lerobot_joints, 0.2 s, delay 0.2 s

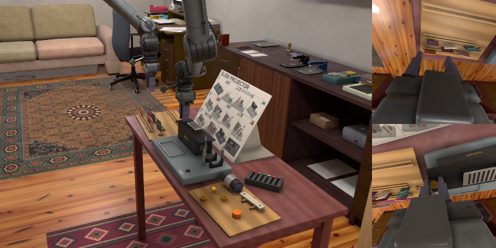R joints 14 -1 -65 63 -31 -67 105, 261 80 121, 0 0 -100, -21 -98 0, 22. L joints 8 62 -56 94 -45 -30 82, 267 398 171, 0 0 -100, -27 -96 0, 59. Torso joints 729. Base. Camera -540 -1175 718, 50 77 -39, 84 -54 1
{"right_j1.pos": 13.7, "right_j2.pos": -1.3, "right_j3.pos": -65.4, "right_j4.pos": 62.6, "right_j5.pos": -30.8, "right_j6.pos": -66.5, "right_j7.pos": 105.5, "right_grip.pos": 23, "left_j1.pos": 8.2, "left_j2.pos": 62.3, "left_j3.pos": -55.6, "left_j4.pos": 93.7, "left_j5.pos": -45.2, "left_j6.pos": -29.9, "left_j7.pos": 81.5, "left_grip.pos": 63, "t1.pos": 728.9, "forward.pos": 0.0, "left.pos": 0.0, "turn_left.pos": 0.0}

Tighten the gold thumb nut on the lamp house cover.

{"right_j1.pos": 5.5, "right_j2.pos": -2.9, "right_j3.pos": -57.9, "right_j4.pos": 65.6, "right_j5.pos": -9.1, "right_j6.pos": -70.8, "right_j7.pos": 128.9, "right_grip.pos": 0, "left_j1.pos": 8.2, "left_j2.pos": 62.4, "left_j3.pos": -55.5, "left_j4.pos": 93.8, "left_j5.pos": -45.3, "left_j6.pos": -30.0, "left_j7.pos": 81.6, "left_grip.pos": 63, "t1.pos": 728.4, "forward.pos": 0.0, "left.pos": -0.1, "turn_left.pos": 0.0}
